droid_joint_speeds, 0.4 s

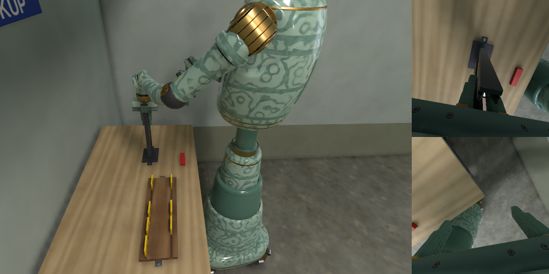R joints 8 -2 12 91 135 121 127, 374 -293 946, 0 0 -100, 0 -100 0, 110. L joints 42 5 -56 60 67 -101 6, 467 63 968, 0 -1 -100, -92 -39 0, 19. Torso joints 569. Base. Camera -42 914 1574, 20 -79 -58, -96 -28 5

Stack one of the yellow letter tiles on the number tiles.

[0.00, 0.00, 0.00, 0.00, 0.00, 0.00, 0.00, 0.00, 0.09, 0.14, 0.14, 0.60, 0.49, -0.78, 0.56, 0.70, 0.000, 0.000, 0.000, 0.000]
